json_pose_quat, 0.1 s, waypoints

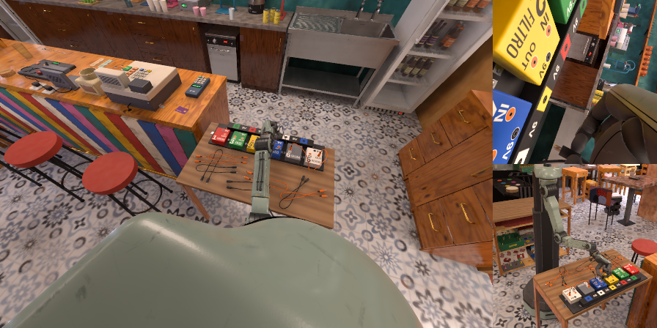R 736 307 130, 84 -35 -43, 37 93 -2, 0, tips 23 42 129, 25 66 131, 8 54 76, -13 52 68. Base. Head 38 57. Camera 86 43 817, 44 34 -83, 61 -79 0
{"arm": {"position": [0.736, 0.307, 0.130], "rotation": [0.524, 0.156, 0.830, -0.110], "gripper": 0.000, "thumb": [0.023, 0.042, 0.129], "index": [0.025, 0.066, 0.131], "middle": [0.008, 0.054, 0.076], "ring": [-0.013, 0.052, 0.068]}, "base": [0.000, 0.000, 0.000], "head": [0.655, 0.988]}

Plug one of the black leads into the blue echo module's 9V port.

{"arm": {"thumb": [0.023, 0.045, 0.128], "index": [0.025, 0.062, 0.129], "middle": [0.008, 0.054, 0.077], "ring": [-0.013, 0.051, 0.069]}, "base": [0.000, 0.000, 0.001], "head": [0.653, 0.988]}
